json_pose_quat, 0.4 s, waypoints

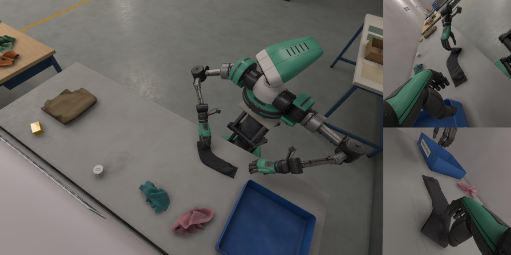R 447 -83 67, 9 13 -99, 50 85 15, 46, tips 15 16 124, 21 77 125, 4 78 125, -13 78 122, -27 80 109. L 408 273 173, 1 0 -100, -39 92 0, 52, tips 15 -13 124, 21 -81 125, 4 -81 125, -13 -81 121, -27 -83 109. Base. Camera 991 308 1161, -41 -40 -82, -75 66 5
{"right": {"position": [0.447, -0.083, 0.067], "rotation": [0.025, 0.264, 0.961, 0.073], "gripper": 0.046, "thumb": [0.015, 0.016, 0.124], "index": [0.021, 0.077, 0.125], "middle": [0.004, 0.078, 0.125], "ring": [-0.013, 0.078, 0.122], "little": [-0.027, 0.080, 0.109]}, "left": {"position": [0.408, 0.273, 0.173], "rotation": [0.005, -0.201, 0.979, -0.001], "gripper": 0.052, "thumb": [0.015, -0.013, 0.124], "index": [0.021, -0.081, 0.125], "middle": [0.004, -0.081, 0.125], "ring": [-0.013, -0.081, 0.121], "little": [-0.027, -0.083, 0.109]}, "base": [0.000, 0.000, 0.000]}

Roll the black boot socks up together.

{"right": {"position": [0.436, -0.101, 0.041], "rotation": [0.020, 0.264, 0.962, 0.065], "middle": [0.004, 0.077, 0.125], "little": [-0.027, 0.079, 0.109]}, "left": {"middle": [0.004, -0.081, 0.126], "ring": [-0.013, -0.080, 0.121]}}
